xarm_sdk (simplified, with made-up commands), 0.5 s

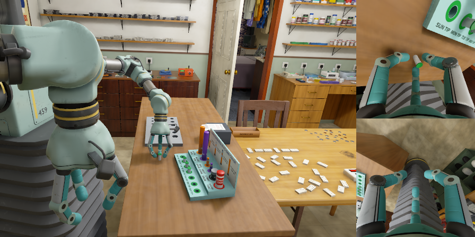R 391 -321 303, 1 0 -100, -95 -32 -1, 43, tips 0 -29 147, 26 15 147, -25 15 146. L 361 321 25, 8 -38 -92, 94 -27 19, 31, tips 0 24 147, 20 -12 146, -20 -12 147. Base. Camera 579 -617 592, -14 92 -37, 98 17 4
right.set_servo_cartesian([390.8, -321.2, 302.7, -179.6, 0.1, -71.3])
right.set_gripper_position(256)
right.move_thumb(0.0, -29.5, 146.5)
right.move_index(25.7, 15.0, 146.8)
right.move_middle(-24.9, 14.7, 146.1)
left.set_servo_cartesian([361.0, 320.9, 25.1, 168.2, 19.5, 70.1])
left.set_gripper_position(187)
left.move_thumb(0.0, 23.9, 146.6)
left.move_index(20.4, -11.7, 146.2)
left.move_middle(-20.5, -11.6, 146.7)
base.move(0.0, 0.0, 0.0)

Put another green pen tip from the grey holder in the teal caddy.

right.set_servo_cartesian([391.0, -321.6, 302.5, -179.6, 0.1, -71.3])
right.set_gripper_position(257)
right.move_thumb(0.0, -29.2, 146.5)
right.move_index(25.9, 15.2, 146.9)
right.move_middle(-25.0, 14.9, 146.1)
left.set_servo_cartesian([362.7, 313.7, 27.7, 178.7, 2.6, 72.1])
left.set_gripper_position(188)
left.move_thumb(0.0, 24.0, 146.6)
left.move_index(20.6, -11.7, 146.2)
left.move_middle(-20.7, -11.6, 146.7)
base.move(0.0, -0.1, 0.0)
